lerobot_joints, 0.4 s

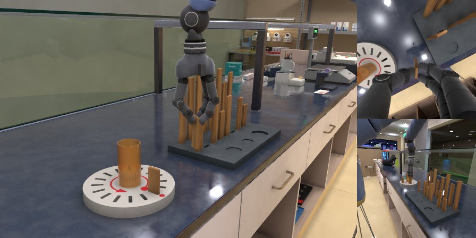R joints 127 10 -120 116 -56 25 -38, 605 60 172, -3 -3 -100, -63 -78 5, 3, tips 0 -14 176, 15 12 178, -15 12 178. Torso joints 614. Base. Camera 222 863 423, 46 -84 -28, -87 -48 2
{"j1.pos": 126.6, "j2.pos": 10.1, "j3.pos": -119.8, "j4.pos": 116.5, "j5.pos": -56.1, "j6.pos": 25.0, "j7.pos": -37.6, "grip.pos": 2, "thumb_x.pos": 0.0, "thumb_y.pos": -13.5, "thumb_z.pos": 175.9, "index_x.pos": 15.2, "index_y.pos": 12.2, "index_z.pos": 177.6, "middle_x.pos": -15.2, "middle_y.pos": 12.0, "middle_z.pos": 177.7, "t1.pos": 614.3, "forward.pos": 0.0, "left.pos": 0.0, "turn_left.pos": 0.0}

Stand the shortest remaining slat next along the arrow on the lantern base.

{"j1.pos": 126.7, "j2.pos": 4.3, "j3.pos": -119.3, "j4.pos": 112.9, "j5.pos": -54.2, "j6.pos": 25.3, "j7.pos": -51.8, "grip.pos": 0, "thumb_x.pos": 0.0, "thumb_y.pos": -3.8, "thumb_z.pos": 171.7, "index_x.pos": 15.2, "index_y.pos": 3.5, "index_z.pos": 174.7, "middle_x.pos": -15.2, "middle_y.pos": 3.7, "middle_z.pos": 174.4, "t1.pos": 614.7, "forward.pos": 0.0, "left.pos": 0.0, "turn_left.pos": 0.0}
